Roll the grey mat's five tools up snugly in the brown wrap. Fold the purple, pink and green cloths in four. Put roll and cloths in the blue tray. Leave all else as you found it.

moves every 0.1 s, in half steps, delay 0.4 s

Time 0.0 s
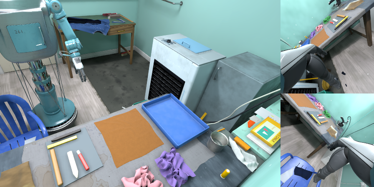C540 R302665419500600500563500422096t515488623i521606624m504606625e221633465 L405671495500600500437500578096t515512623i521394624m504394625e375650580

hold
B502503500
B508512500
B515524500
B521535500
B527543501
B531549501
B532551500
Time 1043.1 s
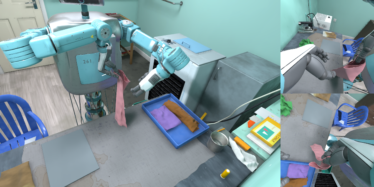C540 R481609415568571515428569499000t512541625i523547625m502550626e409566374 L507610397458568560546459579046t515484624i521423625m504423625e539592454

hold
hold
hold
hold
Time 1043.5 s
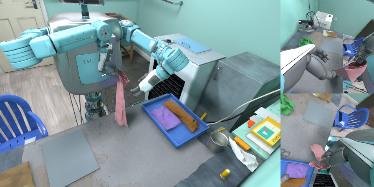C540 R481609415568572516428569498000t512541625i523547625m502550626e409567374 L506610397458568561545458578046t515484624i521423625m504423625e538592453

hold
hold
hold
hold
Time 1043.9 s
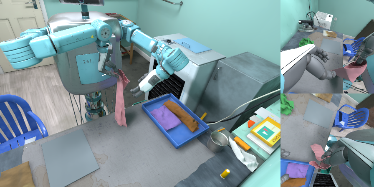C540 R481609415568572516428569498000t512541625i523547625m502550626e409567374 L506610397458568561545458579046t515484624i521423625m504423625e538592453

hold
L493506505502504501500t500496500i500504500m500504500
L485512510503508504500i500502500m500501500
L481514513503508504500t501489499i500507499m500503499e504506505
L480514514501508503500t500500501i500501500m500501500e508502507
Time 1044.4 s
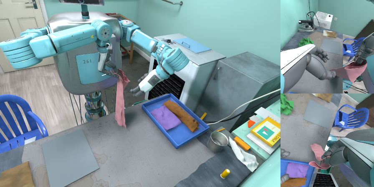C540 R481609415568572516428569498000t512541625i523547625m502550626e409567374 L506610397458568561545458579046t515484624i521423625m504423625e538592453

L484512516501508503500t500493499i500506499m500504499e508502509
L483512518503508504500t499502500i500499500m500501500e507506508
L485510519i500499500m500501500
L485510519502504501500m500500501
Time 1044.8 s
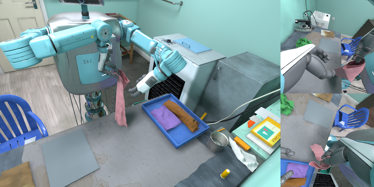C540 R481609415568572516428569498000t512541625i523547625m502550626e409567374 L504612399459566563549457576038t515479624i521426625m504425625e539594454

L486506520502504501500
L486504522502504501500
L489502519
L490502517
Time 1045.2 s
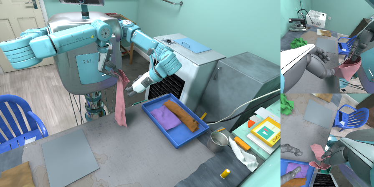C540 R481609415568572516428569498000t512541625i523547625m502550626e409567374 L500615403462565566554458573034t515477624i521428625m504428625e540595456

L493500517
L495500518
L497498517
L497498517
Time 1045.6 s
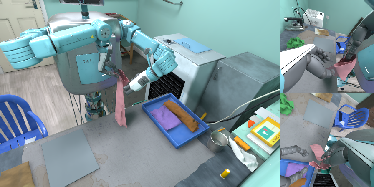C540 R481609415568572516428569498000t512541625i523547625m502550626e409567374 L498615407463564567556457571036t515478624i521428625m504428625e542597458

L497498517
L498498515
L498496515
L499496513
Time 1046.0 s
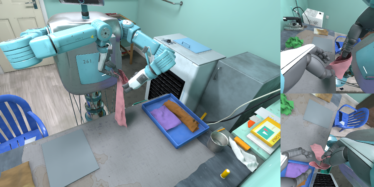C540 R481609415568572516428569498000t512541625i523547625m502550626e409567374 L497615411463564567556457571036t515478624i521428625m504428625e544599461

L502498513
L502498513
L502496513
L502496513
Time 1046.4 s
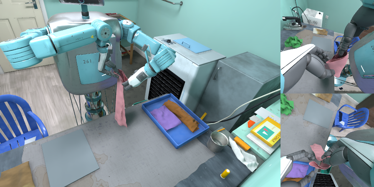C540 R481609415568572516428569498000t512541625i523547625m502550626e409567374 L496615414463564567556457571036t515478624i521428625m504428625e546599463

hold
hold
hold
hold
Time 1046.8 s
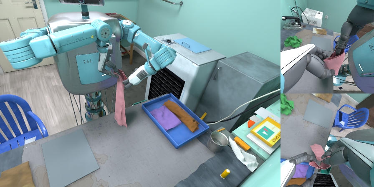C540 R481609415568572516428569498000t512541625i523547625m502550626e409567374 L496614417463564567556457571036t515478624i521428625m504428625e547600465

hold
hold
hold
hold
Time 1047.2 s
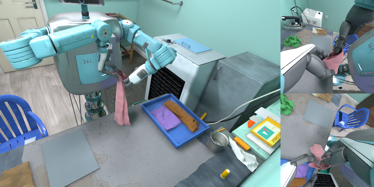C540 R481609415568572516428569498000t512541625i523547625m502550626e409567374 L497614418463564567556457571036t515478624i521428625m504428625e547600466

hold
hold
hold
hold
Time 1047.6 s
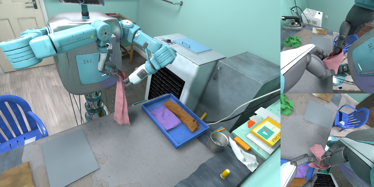C540 R481609415568572516428569498000t512541625i523547625m502550626e409567374 L497614418463564567556457571036t515478624i521428625m504428625e547600466

hold
hold
hold
hold
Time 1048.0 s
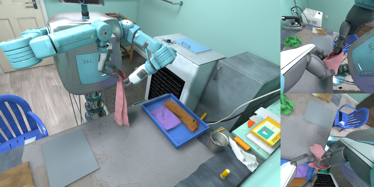C540 R481609415568572516428569498000t512541625i523547625m502550626e409567374 L497614418463564567556457571036t515478624i521428625m504428625e547600466

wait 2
Lm500501500
L498498499t500496501i500504501m500505500
L497498496t500493501i500507501m500508500
Lt500489500i500511500m500510500
L497500496t501494499i500505499m500503500
Lt500499500i500503500m500502500
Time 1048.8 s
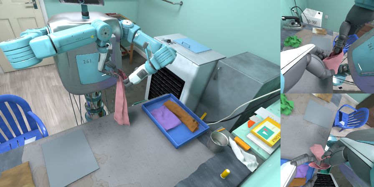C540 R481609415568572516428569498000t512541625i523547625m502550626e409567374 L497614418463564567556457571035t515478624i521428625m504428625e547600466

Lt500500499i500502500m500501500
L498502499t501493498i500506498m500504499
Lt500499500i500503500m500502500
L500500500t500498501i500504500m500505500
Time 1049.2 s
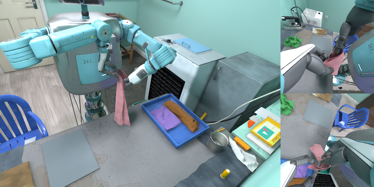C540 R481609415568572516428569498000t512541625i523547625m502550626e409567374 L496614417463564567556457571019t515470625i521436626m504437626e547600465

hold
Lt500497500i500505500m500505500
Lt500495500i500504500m500505500
Li500505500m500505500
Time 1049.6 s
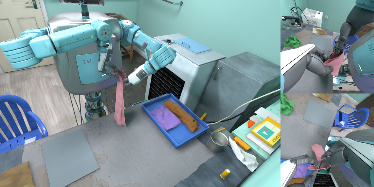C540 R481609415568572516428569498000t512541625i523547625m502550626e409567374 L496614417463564567556457571011t516466623i521441625m504439625e547600465

Lt499496500i500505500m500505500
Lt499496500i500505500m500505500
Lt500495500i500506499m500505500
Lt500494500m500504500
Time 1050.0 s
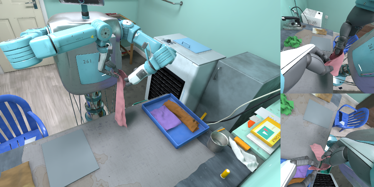C540 R481609415568572516428569498000t512541625i523547625m502550626e409567374 L496614417463564567556457571004t516464624i521445625m504445626e547600465

Lt500493499i499504499m500502499
Lt501486495i498510496m500505497
Lt503477491i498516493m501509495
Lt503472487i498519491m501510494
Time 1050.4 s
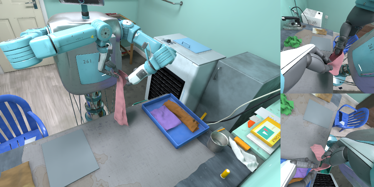C540 R481609415568572516428569498000t512541625i523547625m502550626e409567374 L496614417463564567556457571000t515462625i522448626m504450626e547600465

Lt504472488
hold
hold
hold
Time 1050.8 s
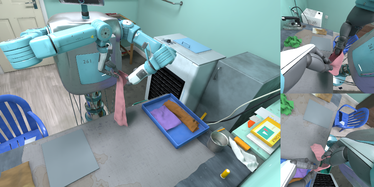C540 R481609415568572516428569498000t512541625i523547625m502550626e409567374 L496614417463564567556457571000t514462626i519450625m504451626e547600465

hold
hold
hold
hold
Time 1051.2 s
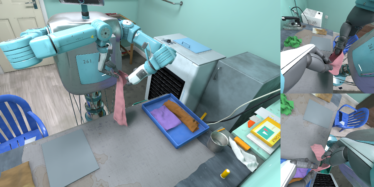C540 R481609415568572516428569498000t512541625i523547625m502550626e409567374 L496614417463564567556457571000t515462625i521450625m504451626e547600465

R504492505503504499500 L506490506496498503500
R509484508505508498500 L513478510492494502500
R516476512510512499500 L519468515489490503500
R520474514513514498500e509486508 L522460517486488504500
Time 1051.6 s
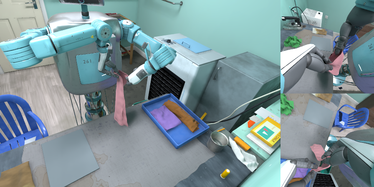C540 R481609415568572516428569498000t512541625i523547625m502550626e409567374 L496614417463564567556457571000t515462625i521450625m504451626e547600465

R520472514514516496500 L526458519486488504500
R522472514514518496500 L527458522486486504500
R523472515514518496500 L527460522485486506500
R525474516514518496500 L527462522484488505500
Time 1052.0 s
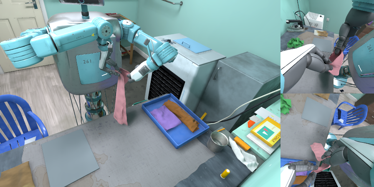C540 R483607416569571515428570503000t512541625i523547625m502550626e410566374 L497611418460566564554461574000t515462625i521450625m504451626e549599469

R523478515514518496500 L527468522486488504500
R523484515515518497500 L527476522487488502500
R525488516515518497500 L528484523487488502500
R525492516515518497500 L528490523489488503500
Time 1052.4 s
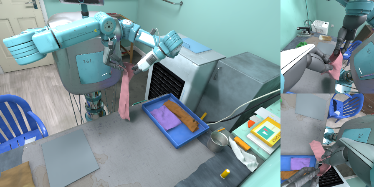C540 R488600420573567513431570520000t512541625i523547625m502550626e412564376 L503601422452571551546472584000t515462625i521450625m504451626e554597478

R525494516514520496500 L528492523489488503500
R524496518514520496500 L527494522487490502500
R524496518514518496500 L528494523487490502500
R527496517515518497500e512498507 L528496523490490501500e507494557
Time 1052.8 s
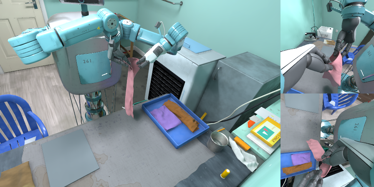C540 R493597422575565511436569534000t512540625i523548625m502549626e415563377 L508596426447575540540481590000t515462625i521450625m504451626e558596488

R527496517515518497500 L528496523491490500500
R527496517514518496500 L528496523489490499500
R527496517514518496500 L528496523488490500500
R526496519515518497500 L528496523491490500500
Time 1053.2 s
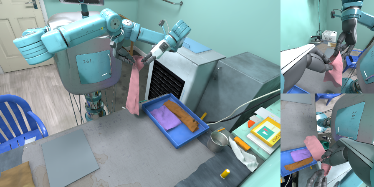C540 R499595426578562506445565551000t513540625i523548625m502549626e418564379 L515595431442577527532491594000t515462625i521450625m504451626e560597499

R526498519515518497500 L528496523491490500500
R525498516514518496500 L527498522489490499500
R525498516514518496500 L525498521489492499500
R526498519515520497500 L527498522489492499500
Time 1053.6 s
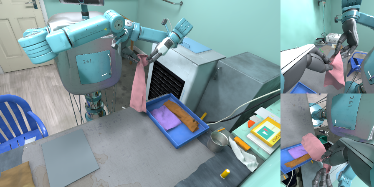C540 R505594430580560501454560565000t513540625i523548625m502549626e421564380 L521594435441579517525498597000t515462625i521450625m504452626e560595511

R525500516515520497500e511496509 L528498520492490498500
R524500518514518496500 L525498521492490498500
R523498515514518496500 L523498520489490499500
R523500515515518497500 L523500520489490499500
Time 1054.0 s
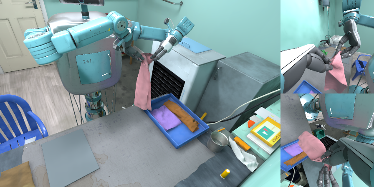C540 R510594434581558497464554576000t513540625i523548625m502549626e424565382 L526593440441580507518505598000t515462625i521450625m504452626e559593521

R523500515515518497500 L525500521492490498500
R522500517514518496500 L525500521492492498500
R522500514514518496500 L523500520491492500500
R521500516514518496500 L521500519491490500500
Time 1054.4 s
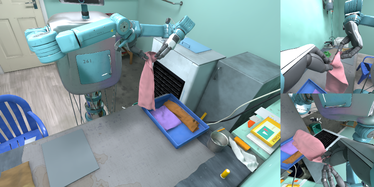C540 R516594437582557491477546586000t513540625i523548625m502549626e426565383 L532593443441581497511512599000t514462625i521450625m504452626e556589533

R523500515515518497500e511488513 L521500519490490497500
R523500515515518497500e507474516 L521500519490492497500
R522498514514518496500e506470517 L521500519492492498500
R522498514514518496500e505472516 L521500519492490498500
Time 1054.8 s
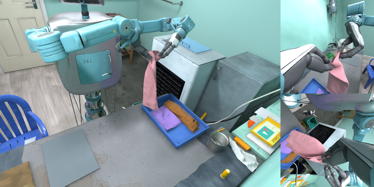C540 R521594440581557486490537592000t513540625i523548625m502549626e429565385 L537593447443581488505518598000t514462625i521450625m504452626e552580543

R522500514515518497500e509482517 L521502519492490498500
R522500514515520497500e509484517 L521500519490490497500
R522500514513518498500e514492517 L521500516493490496500
R520500514513518498500e514500515 L520500518493490496500e482500520
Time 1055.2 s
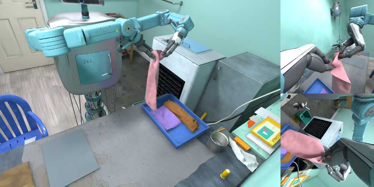C540 R525594443580557481503527596000t513540625i523548625m502549626e430561388 L542593451445581478498525597000t514462625i521450625m504452626e546572551

R520500514515518497500 L520500518493492496500e484508521
R520500514516518495500 L520500518490492497500e485512519
R520498514514520496500 L520500518492490498500e483506518
R521500512514520496500 L518502517493490496500e483508518
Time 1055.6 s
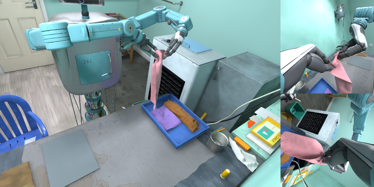C540 R529594446579557477516517597000t513540625i523548625m502549626e433557392 L546593454449580470493530595000t514462625i521450625m504452625e541569556

R519498511514518496500 L519500515494492494500
R517500510513516498500 L517500514493492496500
R514498508511514497500 L514500512495494497500e489510512
R510498506508512498500 L508500509497496498500e492512509
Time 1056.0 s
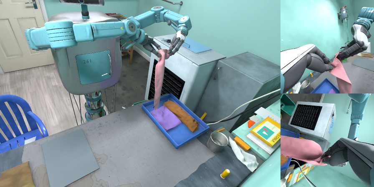C540 R534594449576558472531506595000t513540625i523548625m502549626e436557395 L551593458453579461486537592000t514462625i521450625m504452625e537570560

Le497508505
hold
L500502500
hold
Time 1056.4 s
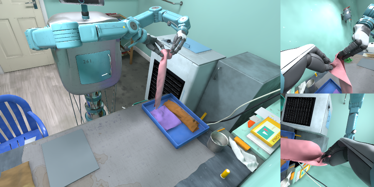C540 R538594451574560468541497591000t513540625i523548625m502549627e439559398 L554593461458579455482541589000t515462625i521450625m504452625e534572563

hold
hold
hold
hold
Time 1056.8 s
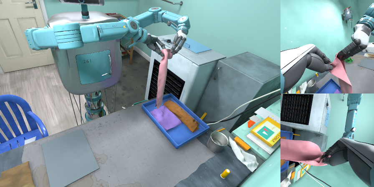C540 R539594452573560468544495590000t513540625i523548625m502549627e440560398 L555593461459579454482542589000t515462625i521450625m504452625e534573564

hold
hold
hold
hold
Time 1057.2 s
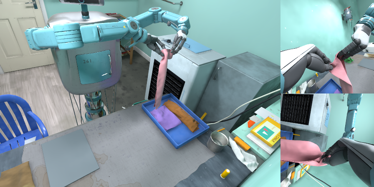C540 R539594452573560468544495590000t513540625i523548625m502549627e440560398 L555593461459579454482542589000t515462625i521450626m504452625e534573564

hold
hold
hold
hold
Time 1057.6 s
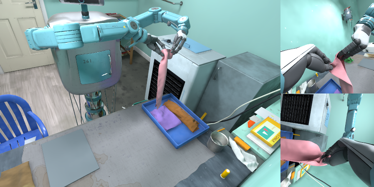C540 R539594452573560468544495590000t513540625i523548625m502549627e440560398 L555593461459579454482542589000t515462625i521450626m504452625e534573564

R497508501 L501502503503500499500
R496516507 L502502505505500498500e500504500
R494520510 L503504506507498499500e500504500
R493520512 L503504506507498499500
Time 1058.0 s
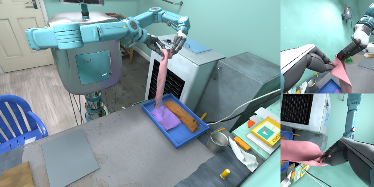C540 R539594452573560468544495590000t513540625i523548625m502549627e440560398 L555593461459579454482542589000t515462625i521450626m504452625e534573564

R495518513 L502504508505500498500e503508499
R496520511 L501504507505500498500e502510501
R496520511 L502502505505500498500e503508499
R496520511 L502504505507500499500e500502500
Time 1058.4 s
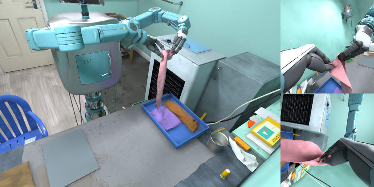C540 R538596453573560467544495590000t513540625i523548625m502549627e440562398 L555594462459580456481539590000t515462625i521450625m504452625e534573564

R496512507 Le500502500
R498504503
hold
hold
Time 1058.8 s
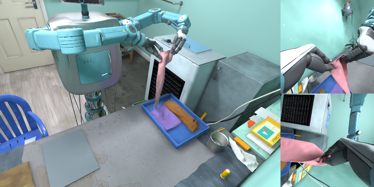C540 R537600456573560467544495590000t513540625i523548625m502549627e442564399 L555594463460582460481536591000t515462625i521450625m504452625e534575564

hold
hold
hold
hold
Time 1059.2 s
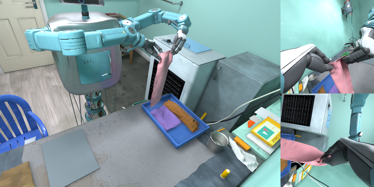C540 R537602457573560467544495590000t513540625i523548625m502549627e442566399 L556595464460583461481534592000t515462625i521450625m504452625e534575564

hold
hold
hold
hold
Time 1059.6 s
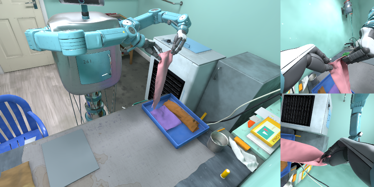C540 R537602457573560467544495590000t513540625i523548625m502549627e442566399 L556595464460583461481534592000t515462625i521450625m504452625e534575564

hold
hold
R501502498503496499500 L503502499
R502504497504492500500 L504504497
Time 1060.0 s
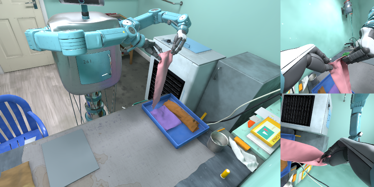C540 R537602457573560467544495590000t513540625i523548625m502549627e442566399 L556595464460583461481534592000t515462625i521450625m504452625e534575564

R503506495504488500500 L506506494500502500500
R503506495505484498500 L508508493
R506508494508482498500e493510487 L508508493500504500500
R507508492509480500500e493514487 L508508493
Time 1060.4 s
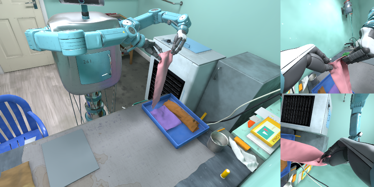C540 R537602457573560468544495590000t513540625i523548625m502549627e442566398 L556595464460583461481534592000t515462625i521450625m504452625e534575564

R506506494507480499500e496522486 L509510492500504500500
R506508494508482498500e498530487 L508510493
R506508494508482498500e500540488 L507510492500502500500
R507506492507482499500 L509508492500504500500
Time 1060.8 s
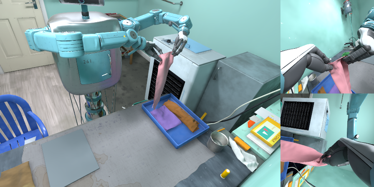C540 R538604456577561479533490594000t513540625i523548625m502549627e440567396 L557596463460583462483534592000t515462625i521450625m504452625e536575562

R506506494507482499500 L508508493
R505508496505482498500e504558497 L508508493500502500500
R505506496505486498500e502540501 L506506494500502500500
R502504497504490497500 L504504497
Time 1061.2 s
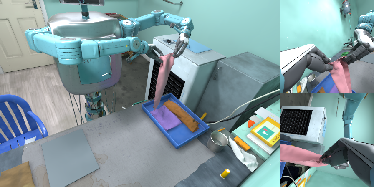C540 R539605455579561493520485597000t513540625i523548625m502549626e440573393 L559599461459583463485534593000t515462625i521450625m504452625e538576560

R500502500501494498500 L501502498
hold
hold
hold
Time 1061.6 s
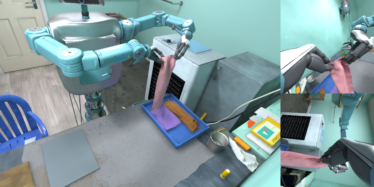C540 R540607454579561506508480598000t513540625i523548625m502549626e440584393 L560600459458583464487534593000t515462625i521450625m504452625e541577558

hold
hold
hold
hold
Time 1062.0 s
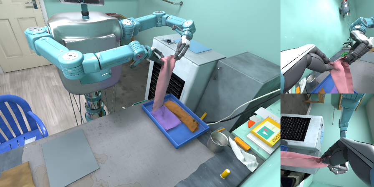C540 R540607455579560508505479598000t513540625i523548625m502549626e440587393 L561600459458583464487534593000t515462625i521450625m504452625e541577558

hold
hold
hold
hold
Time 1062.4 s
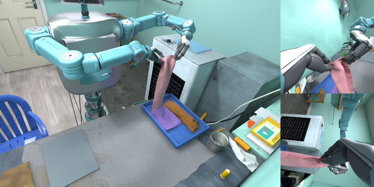C540 R540607455579560508505479598000t513540625i523548625m502549626e440587393 L561600459458583464487534593000t515462625i521450625m504452625e541577558

hold
L500502500
R500506500 L499508502
R500512500 L499514502
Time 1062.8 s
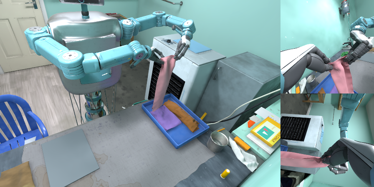C540 R540607455579560508505479598000t513540625i523548625m502549626e440587393 L561600459458583464487534593000t515462625i521450625m504452625e541577558

R497516501 L499518502
R498516499 L500518500
R501516494 L502520492
R507518488e500508500 L505518487
R510516483500502500500e500508500 L510516483
